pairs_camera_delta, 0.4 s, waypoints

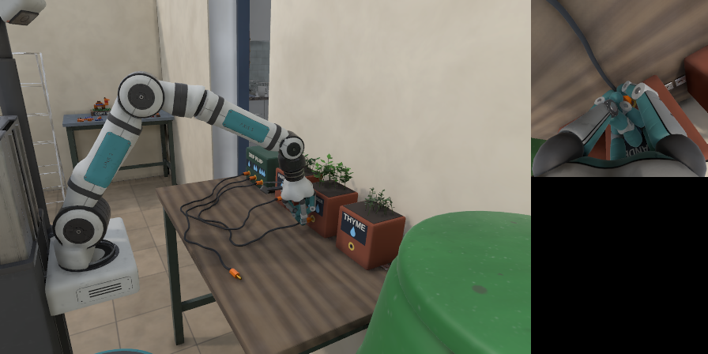R 114 131 1084, 19 88 44, 86 -36 36, 23, tips 0 32 90, 8 -3 146, -8 -14 107, 3 -10 124, -11 -5 147. Base. Camera 1338, 2 -94 -34

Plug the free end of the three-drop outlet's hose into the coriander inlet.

position x=+17 y=-8 z=+7 rotation rx=+6.5 ry=+5.0 rz=-10.9 grip=+8 thumb thumb_x=+0 thumb_y=-4 thumb_z=+10 index index_x=-14 index_y=+4 index_z=-9 middle middle_x=-5 middle_y=-3 middle_z=-14 ring ring_x=+10 ring_y=-7 ring_z=-18 little little_x=+13 little_y=+4 little_z=-7 | base forward=+0 left=+0 turn_left=+0.0
